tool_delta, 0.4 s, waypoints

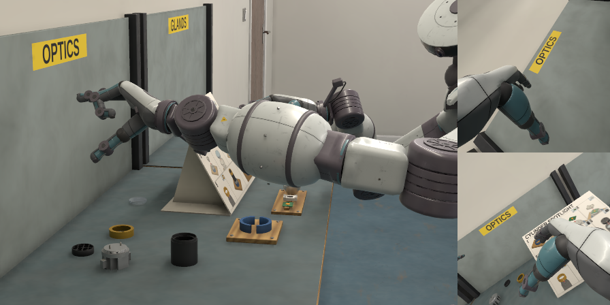R 78 355 1906, -72 31 -63, -69 -21 69, 119, tips 21 -14 152, 30 130 154, 6 130 155. L -277 284 1483, -90 44 8, 29 72 -63, 85, tips 21 14 152, 22 -129 152, 9 -54 93. Base. Camera 600, 0 22 97, 100 -1 0

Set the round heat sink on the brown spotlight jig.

R500500500t500500500i500500500m500500500 L533549562468528466499t500500500i501500500m500500500 B501499499
